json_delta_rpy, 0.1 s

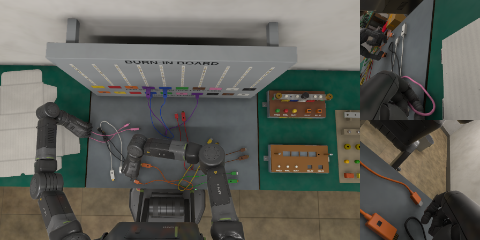R 242 138 17, 3 21 -98, -99 17 0, 17, tips 17 25 107, 17 69 108, 6 44 74, -10 40 66, -21 39 59. L 427 365 3, 22 -27 -94, 77 64 0, 0, tips 16 -42 107, 19 -51 108, 7 -45 63, -10 -43 56, -22 -42 51. Base. Camera 308 -67 1275, 13 -1 -99, 1 -100 1

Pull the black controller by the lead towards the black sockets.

{"right": {"position": {"x": -0.4, "y": -0.3, "z": 0.1}}}
